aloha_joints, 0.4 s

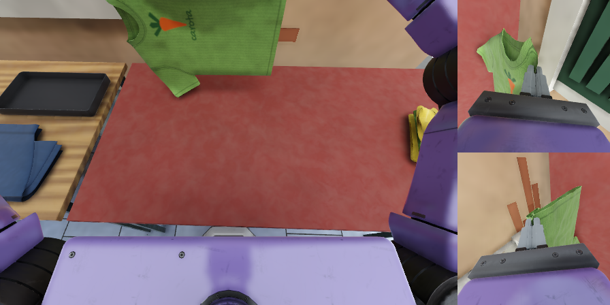R joints 117 22 82 62 -70 -87 -22, 718 -138 364, 65 -1 -76, -76 1 -65, 4. L joints 135 31 47 64 -47 -65 -49, 723 285 363, 66 -1 -75, 75 -2 66, 4. Torso joints 691. Base. Head 0 62. Camera 115 0 587, 47 0 -88, 0 -100 0
[2.364, 0.542, 0.817, 1.119, -0.824, -1.141, -0.863, 0.04, 2.049, 0.379, 1.427, 1.080, -1.227, -1.515, -0.385, 0.04, 0.691, 0.000, 0.000, 0.000, 0.001, 1.081]

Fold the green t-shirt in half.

[2.332, 0.466, 0.842, 1.022, -0.841, -1.104, -0.869, 0.04, 2.054, 0.365, 1.432, 0.988, -1.272, -1.453, -0.481, 0.04, 0.691, 0.000, 0.000, 0.001, -0.001, 1.081]
